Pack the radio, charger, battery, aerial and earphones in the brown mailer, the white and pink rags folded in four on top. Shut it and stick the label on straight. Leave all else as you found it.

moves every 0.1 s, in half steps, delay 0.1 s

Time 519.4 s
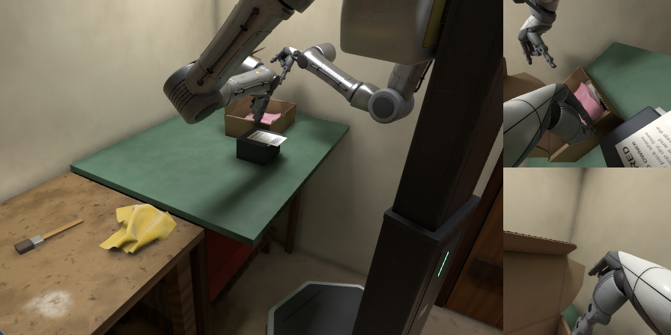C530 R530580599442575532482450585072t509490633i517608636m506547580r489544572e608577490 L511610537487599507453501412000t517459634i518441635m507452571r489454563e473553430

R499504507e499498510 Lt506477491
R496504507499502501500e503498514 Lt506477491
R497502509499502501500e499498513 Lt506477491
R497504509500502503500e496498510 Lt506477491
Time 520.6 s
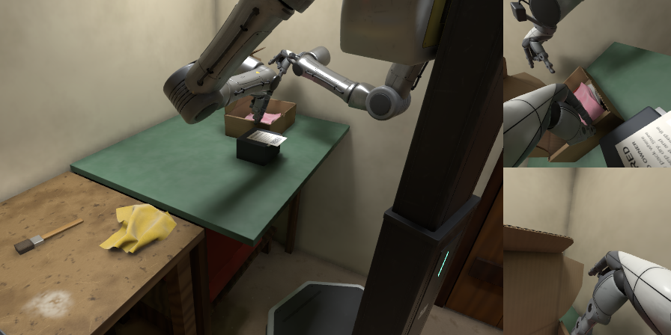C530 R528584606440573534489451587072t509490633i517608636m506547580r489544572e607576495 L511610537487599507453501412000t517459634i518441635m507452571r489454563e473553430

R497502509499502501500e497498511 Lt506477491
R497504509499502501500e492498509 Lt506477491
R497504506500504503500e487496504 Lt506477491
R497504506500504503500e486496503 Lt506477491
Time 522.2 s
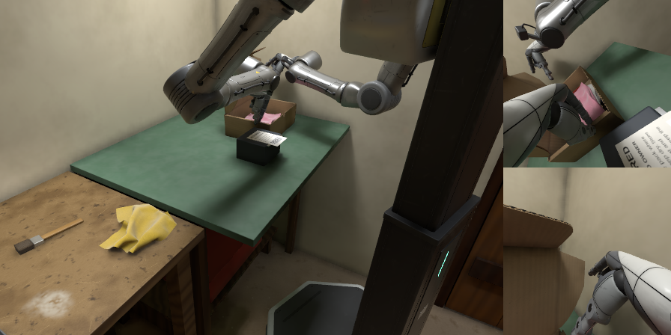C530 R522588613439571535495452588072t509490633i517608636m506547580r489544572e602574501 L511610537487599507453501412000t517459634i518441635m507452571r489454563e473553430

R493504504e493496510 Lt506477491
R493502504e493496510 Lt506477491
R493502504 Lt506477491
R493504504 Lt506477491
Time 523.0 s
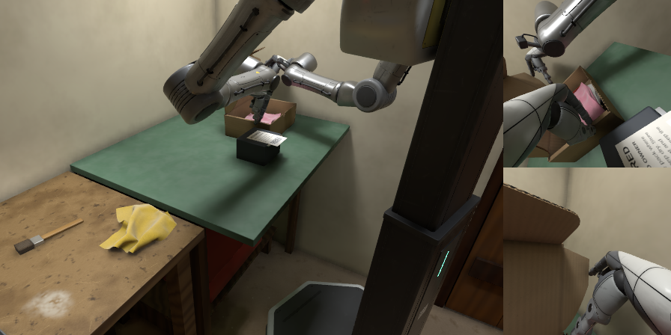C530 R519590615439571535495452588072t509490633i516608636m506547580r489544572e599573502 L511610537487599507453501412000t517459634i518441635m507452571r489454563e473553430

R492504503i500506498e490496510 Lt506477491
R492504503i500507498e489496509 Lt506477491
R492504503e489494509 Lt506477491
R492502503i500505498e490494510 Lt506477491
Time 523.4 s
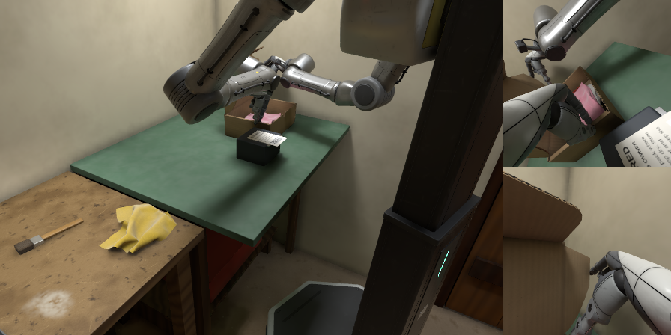C530 R517591616439571535495452588073t509490633i516611635m506547580r489544572e598572504 L511610537487599507453501412000t517459634i518441635m507452571r489454563e473553430

R492504503i500499500e493496510 Lt506477491
Ri500498501 Lt506477491
R497500500i500497501 Lt506477491
Ri501497501 Lt506477491
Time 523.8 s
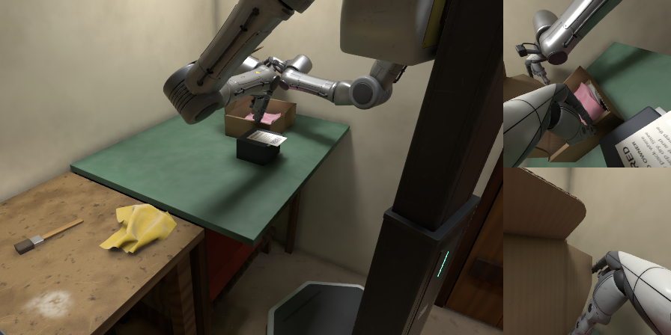C530 R515592617439571535495452588075t509490633i516615633m506547580r489544572e597571505 L511610537487599507453501412000t517459634i518441635m507452571r489454563e473553430

Lt506477491
R501498499i501497501 Lt506477491
Lt506477491
Lt507477491
Lt507477491
Lt507477491
Lt507477491
R501498501499500501500i501497501 Lt507477491
R503498503i501495501 Lt507477491
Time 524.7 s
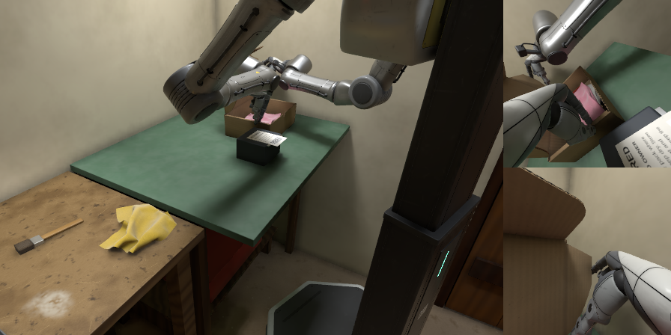C530 R515592617439571535495452588074t509490633i516612634m506547580r489544572e597571505 L511610537487599507453501412000t517459634i518441635m507452571r489454563e473553430

R501500504i501495501 Lt507477491
R500500506i500495501 Lt507477491
R499498504i500496501 Lt507477491
R497498503i500496501 Lt507477491
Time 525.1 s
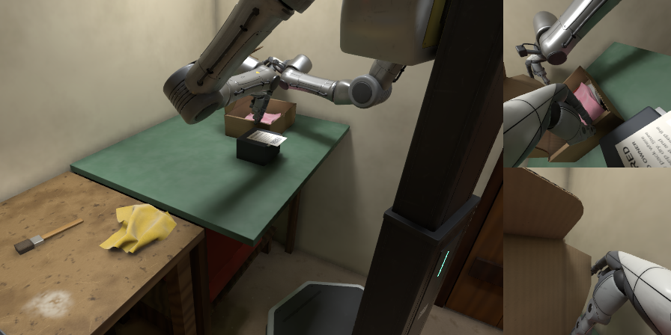C530 R515592618438570535496453588071t509490633i517607635m506547580r489544572e597571507 L511610537487599507453501412000t517459634i518441635m507452571r489454563e473553430

R496500501i500496501 Lt507477491
Ri500496501 Lt507477491
R497498500i500496501 Lt507477491
Lt507477491
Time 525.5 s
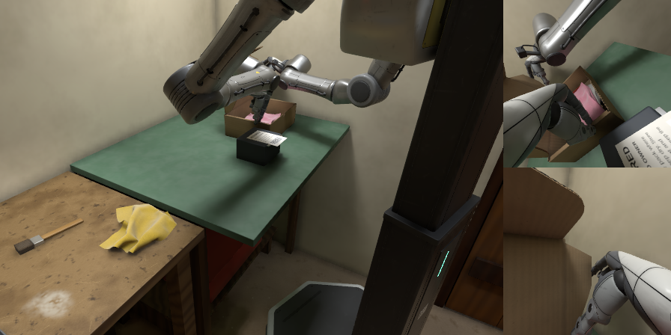C530 R514592619438570535496453588069t509490633i516603636m506547580r489544572e596570507 L511610537487599507453501412000t517459634i518441635m507452571r489454563e473553430

Ri501496501 Lt507477491
Lt507477491
Lt507477491
Lt507477491
Lt507477491
Lt507477491
Lt507477491
Lt507477491
Lt507477491
Lt507477491
Lt507477491
Lt507477491
Lt507477491
Lt507477491
Lt507477491
Lt507477491
Lt507477491
Lt507477491
Lt507477491
Ri501497501 Lt507477491
Lt507477491
Lt507477491
Lt507477491
Ri501497500 Lt507477491
R500500497 Lt507477491
Ri501498500 Lt507477491
Lt507477491
Lt507477491
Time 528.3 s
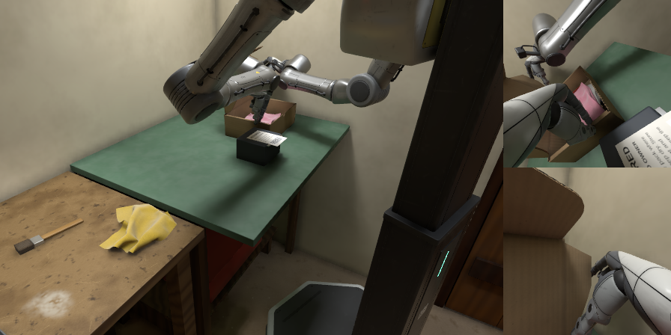C530 R514592619438570535496453588069t509490633i516603636m506547580r489544572e596570507 L511610537487599507453501412000t517459634i518441635m507452571r489454563e473553430

Lt507477491
Ri500497501 Lt507477491
Lt507477491
Ri500496501 Lt507477491
Lt507477491
Rt501505501i500499501 Lt507477491
R503498497t501509501i500503500 Lt507477491
R503498497499500499500t502511501i500503499 Lt507477491
R501500496t502511500i500503499 Lt507477491
R503498497t501510500i500503499 Lt507477491
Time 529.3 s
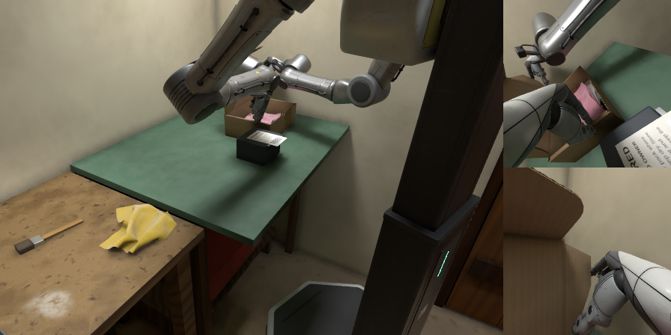C530 R515592619438571535496453588059t511501634i516607636m506547580r489544572e596571507 L511610537487599507453501412000t517459634i518441635m507452571r489454563e473553430

R503498494t502510500 Lt507477491
Rt502510500 Lt507477491
R503498497t500501500i501499500 Lt507477491
R503498497t500509500i501487503m500500498r500500498 Lt507477491
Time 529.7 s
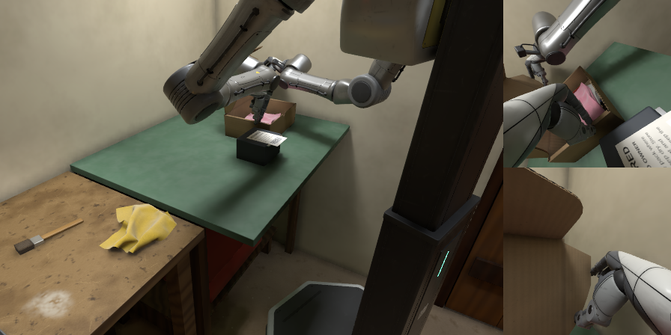C530 R515592618439571534496453588049t512512634i516608636m506547580r489544572e597571507 L511610537487599507453501412000t517459634i518441635m507452571r489454563e473553430

R504498496t501524497i502471503m500500496r500500497 Lt507477491
R504498496t503537492i503460499r500500497 Lt507477491
R504498499t501530492i502466497m500500497r500500497 Lt507477491
R503500497t501521492i503471491m501500497r500500497 Lt507477491i504522490
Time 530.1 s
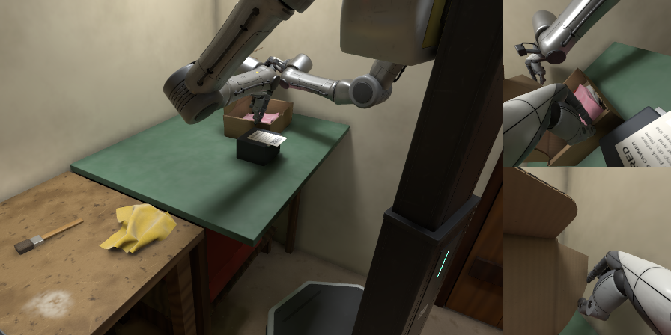C530 R516592618439571535496453588001t518543629i518573637m506547576r489544568e598571507 L511610537487599507453500412000t517459634i518441635m507452571r489454563e473553430

R503500497t497485506i499500498m500500502r500500503 Lt507477491
R504498499t496477508i498513501 Lt506482493i503517493
R506498500t495474507i497518503m500501504 Lt506488496i502512496m500500501r500501500
R506498500t497483501i499514501m500500502 Lt504492497i501508497m500500502r500501501
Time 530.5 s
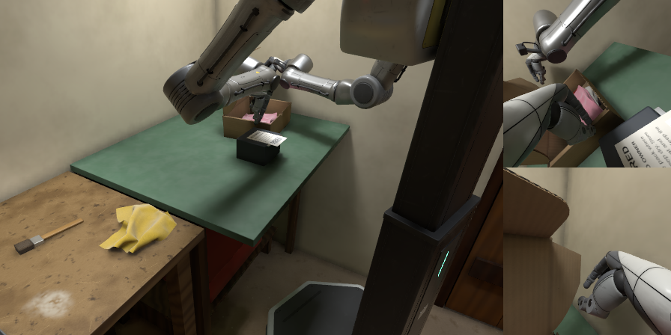C530 R516592618439571534496453588018t515527634i517575635m507547578r489544571e599571507 L511610537487599507453501412000t517459634i517440635m507452571r489454563e473553430

R504496499t498488500i499511500m500500502 Lt504492498r500501502
R504496499i500507500 Lt504492498m500500502
R506498500m500500501 Lt504491497r500500502
R506498500 Lt504490497i501510497
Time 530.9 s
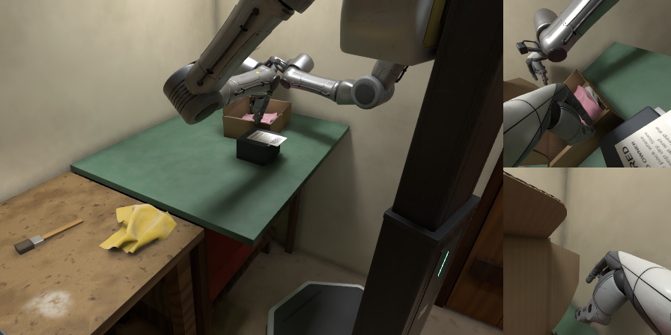C530 R517592618439571534496453588035t513516634i516586636m507547580r489544571e600572507 L511610537487599507453501412000t517460634i517440635m507453574r489455566e473553430

R504496499 Lt505489496i502511496
R504496499 Lt504488496i502512496
R504498499 Lt504487496i502513495
Lt504487496r500500499
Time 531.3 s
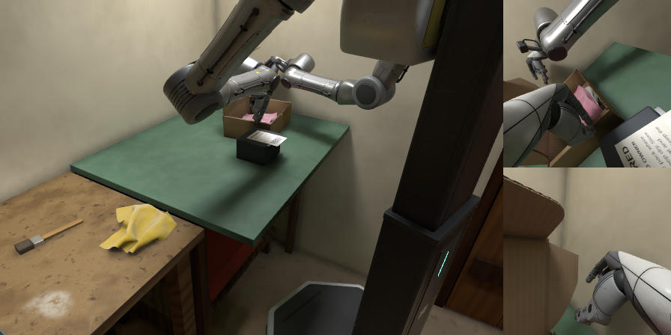C530 R518592618439571534496453588035t513515634i516586636m507547580r489544571e600572507 L511610537487599507453501412000t517460634i517440635m507452574r489455566e473553430

Lt504487496
Lt504487496
Lt504487496
Lt504487496
Rt500499500i500501500 Lt504487496
R499496499501498499500t499496500i500505500 Lt504487496
R497494500500498497500t499493500i500508500 Lt504487496
R497492500500498497500t498490500i500510500 Lt504487496
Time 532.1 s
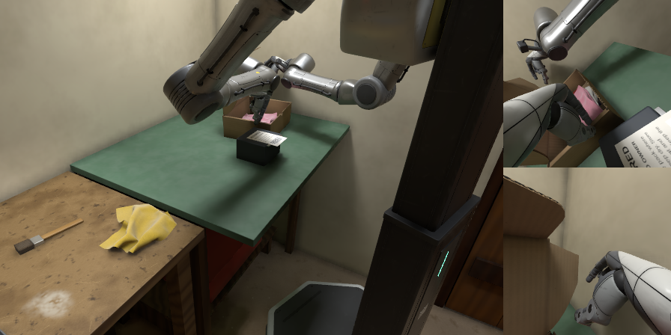C530 R518591618439572534494453588041t512512634i516590636m507547580r489544571e601572508 L511610537487599507453501412000t517460634i517440635m507452574r489455565e473553430

R497492497500498497500t498489500i500511500 Lt504487496
R499492499501498496500t498488499i500511500 Lt504487496
R497492500501498496500t498489499i500511500
R497490500500498497500t498489499i500510499
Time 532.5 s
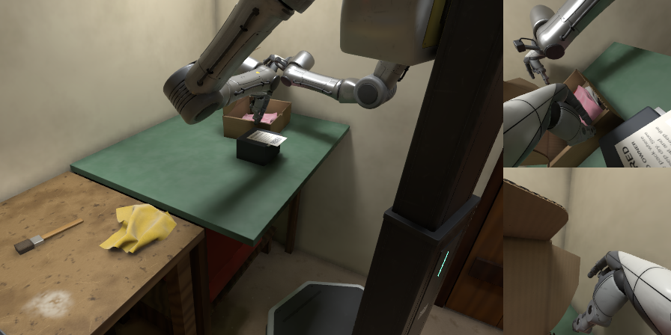C530 R517590618441573534492453588059t510500634i516603636m507547580r489544571e602572509 L511610537487599507453501412000t517460634i517440635m507452574r489455565e473553430

R497490500500498497500t499492499i500507498
R496492499500498497500
R496494499500498497500
R497494500501498499500
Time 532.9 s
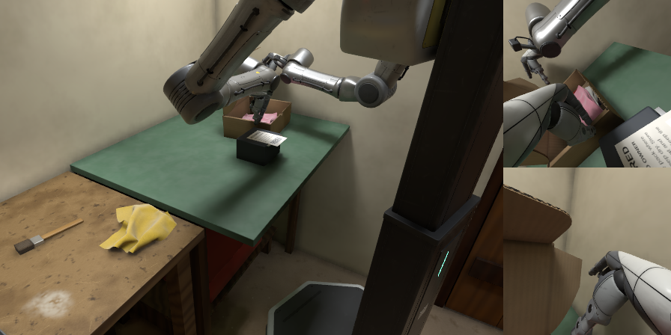C530 R516589618442574533490453588071t509490633i516608635m507547580r489544571e603571511 L511610537487599507453501412000t517460634i517440635m507452574r489455565e473553430

R497494500
R496496501
R492496503
R490494504
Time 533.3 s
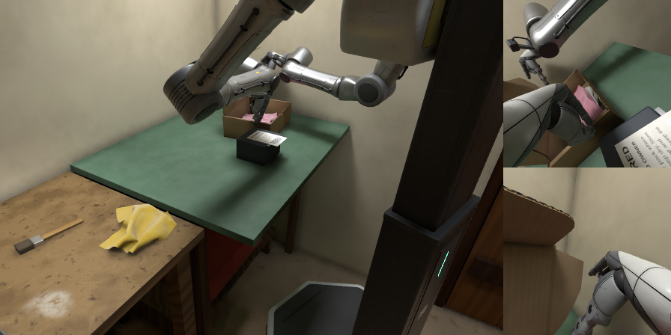C530 R515588618442574533489453587071t509490633i516608636m507547580r489544571e602570512 L511610537487599507453501412000t517460634i517440635m507452574r489455565e473553430

R489492506
R487492504
R487494504
R489494503
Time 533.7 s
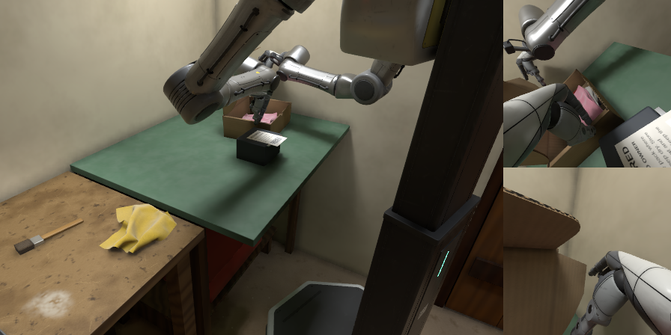C530 R512587620442574533489453587071t509490633i516608636m507547580r489544571e599569514 L511610537487599507453501412000t517460634i517440635m507452574r489455565e473553430

R489494503
R487494504
R487494504
R487496504
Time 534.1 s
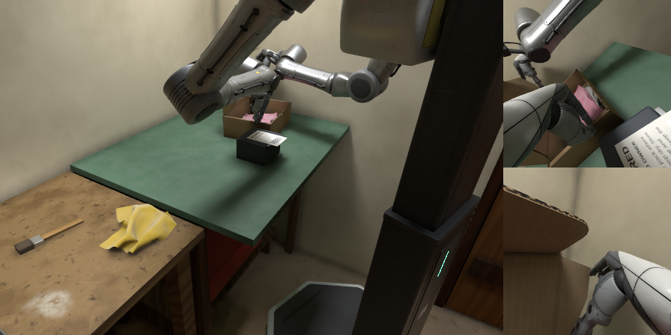C530 R509586621442574533489453587071t509490633i516608636m507547580r489544571e596568515 L511610537487599507453501412000t517460634i517440635m507452574r489455565e473553430

R489496506
R490496504
R492496503
R494496503
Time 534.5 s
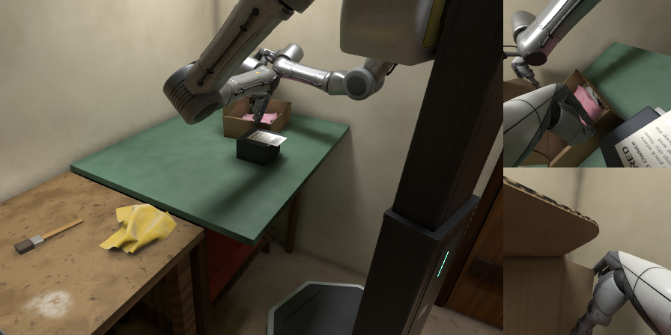C530 R506586622442574533489453587071t509490633i516608636m507547580r489544571e594567516 L511610537487599507453501412000t517460634i517440635m507452574r489455565e473553430

R496498501
hold
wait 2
Ri509507498
Ri508495502
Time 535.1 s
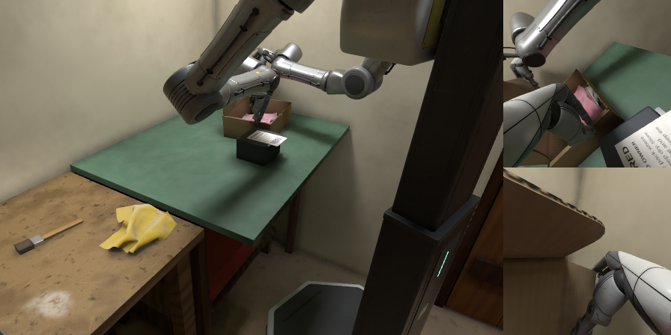C530 R506586623442574533489453587071t509490633i516608636m507547580r489544571e593566516 L511610537487599507453501412000t517460634i517440635m507452574r489455565e473553430

Ri507484504
Ri506483503
Ri505483502
Ri504483501
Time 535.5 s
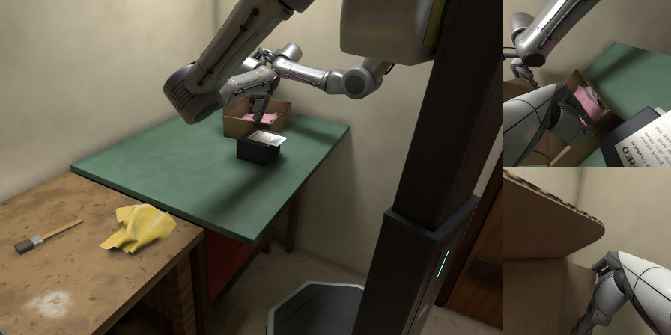C530 R506585623442574533489453587063t509490633i527592639m507547580r489544571e593566516 L511610537487599507453501412000t517460634i517440635m507452574r489455565e473553430

Ri502483500
Ri501483499
Ri498483498
Ri497487499
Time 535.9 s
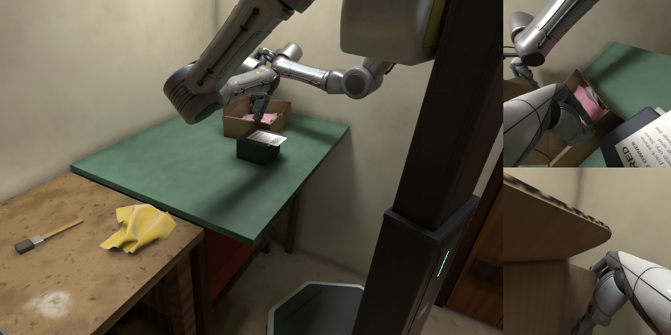C530 R506585623442574533489453588055t509490633i531576640m507547579r489544571e593566517 L511610537487599507453500412000t517460634i517440635m507452574r489455565e473553430

Ri497493499m500500501
Ri498497500
hold
R500502494i499497500
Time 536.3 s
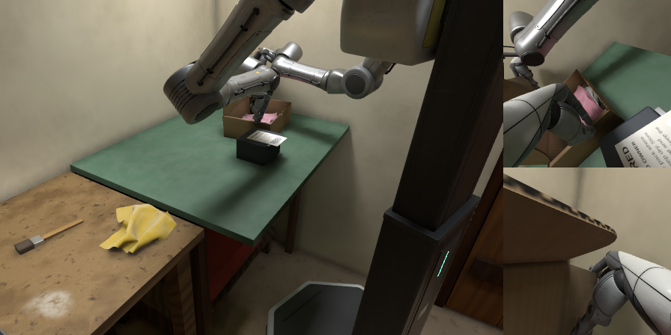C530 R506585623442574533489453588054t509490633i530574640m507546579r489544571e593566517 L511610537487599507453500412000t517460634i517440635m507452574r489455565e473553430

R504502493i498494499
R508502491
R510502490
R513502487i499496499
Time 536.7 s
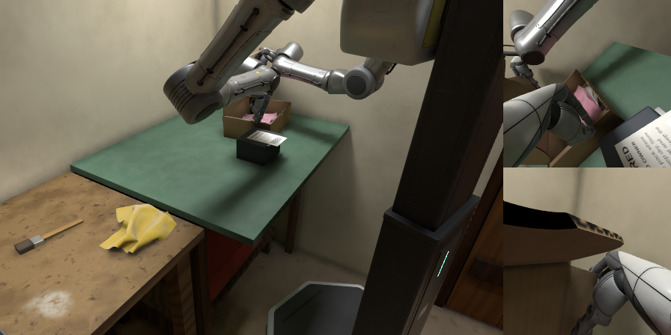C530 R507585622442575532489453588053t509490633i529573639m507546579r489544571e595567516 L511610537487599507453500412000t517460634i517440635m507452574r489455565e473553430

R514502486i499498500
R514502486i499499500
R514500486i499500500m500500501e514506491
R517500486e515506490
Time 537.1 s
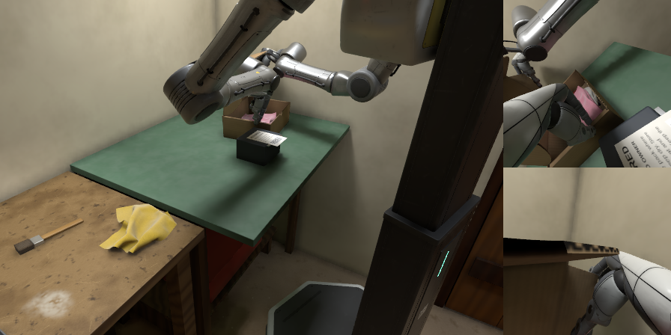C530 R510585621442575532489453588053t509490633i529573639m507546580r489544571e597568515 L511610536487599507453500412000t517460634i517441635m507452574r489455565e473553430

R517500486i499496499e514508489
R515498484e514508491
R514498483e518506493
R513500482503500500500i500499500m500500501e520506494
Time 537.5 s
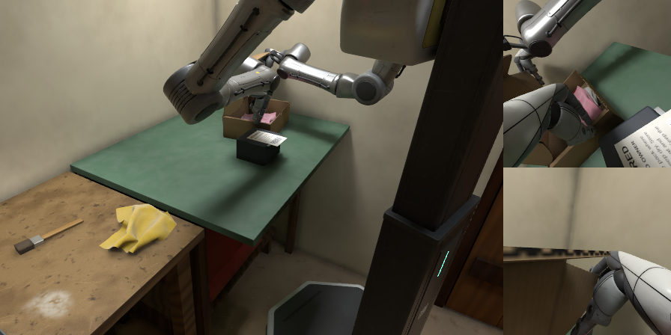C530 R514585618442575532489453588052t509490633i528571639m507546579r489544571e603570514 L511610536487599507453500412000t517460634i518441635m507452574r489455565e473553430

R513502482e521506496
R513500482e520506494
R511498480i499498500m500500501e518504496
R510498479i499496499e518504496
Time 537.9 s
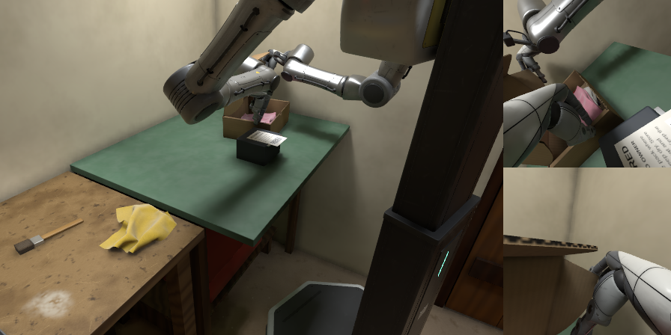C530 R516585615442575533489453587053t509490633i529574640m507546580r489544571e609571513 L511610536487599507453500412000t517461634i518441635m507452574r489455565e473553430

R508498480i498495499e518504496
R508498480e517504497
R507498479i499495499e516504496
R504498479e514502497 Lt502485495i503513495
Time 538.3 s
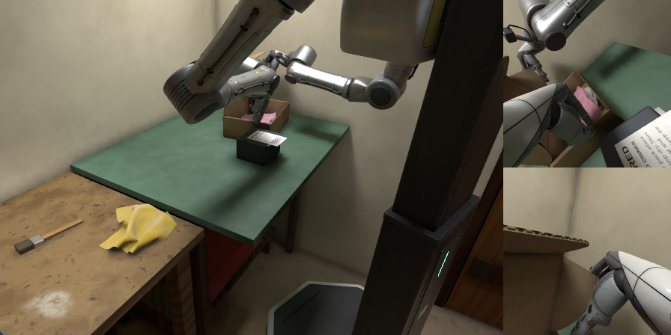C530 R518585611442574533489453587052t509490633i527571639m507546580r489544571e613572512 L511610537487599507453500412000t517460634i518441635m507452574r489455565e473553430

R501498479i499494499e513502498 Lt502484494i503514494
R501496482i499495499e511502500 Lt502483494i503515494m500500499
R503498483i498494499m500499500e511500503 Lt502483495
R501498484i499495499e510498504 Lt502484495
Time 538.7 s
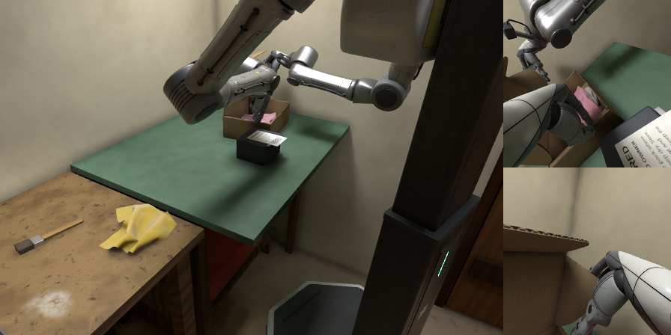C530 R519585607442574533489452587050t509490633i526567638m507546580r489544571e617573512 L511610537487599507453500412000t517460634i519441635m507452574r489455565e473553430

R500498489i499494499e510498507 Lt502484495
R500498494e504498507 Lt502483494
Ri499494498e499500504
Ri499494498
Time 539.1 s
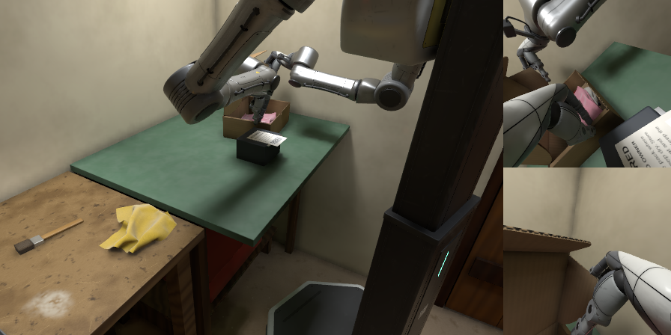C530 R519585606442574533489452587047t509490633i525562637m507544580r489544571e618573512 L511610537487599507453500412000t517460634i519441635m507452573r489455565e473553430

Ri499493498
Ri498492498
Ri498491497
Ri498491497
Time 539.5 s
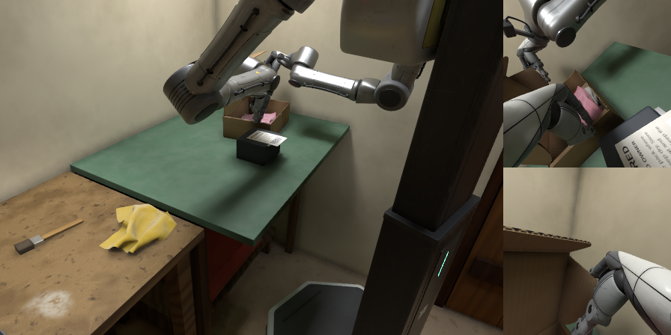C530 R519585606442574533489452587045t509490633i524558636m507545580r489544571e618573512 L511610537487599507453500412000t517460634i519441635m507452573r489455565e473553430

Ri499491496
Rm500500501
Ri499490496m499503500 L501508499
L501510499
